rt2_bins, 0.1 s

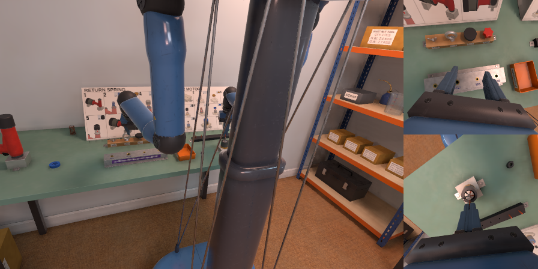R 429 -201 102, 0 0 -100, 28 96 0, 1. L 440 280 141, 48 -13 -87, -26 -96 0, 58. Base. Camera -538 319 603, 84 -33 -43, -33 -94 8

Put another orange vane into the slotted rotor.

0 128 128 127 128 128 128 254 128 128 128 128 128 128 97 128 128 128
